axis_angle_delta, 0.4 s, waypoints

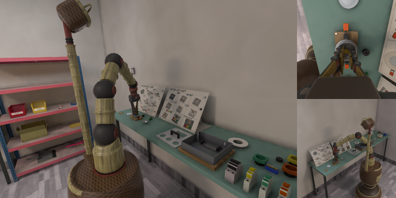R 464 420 53, 0 0 -100, 100 1 0, 13. Base. Camera -177 -697 484, 57 79 -23, 80 -60 -7

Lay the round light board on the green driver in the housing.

position: 0.0 0.0 -0.3; gripper: 0.9
base: 0.0 0.0 0.0
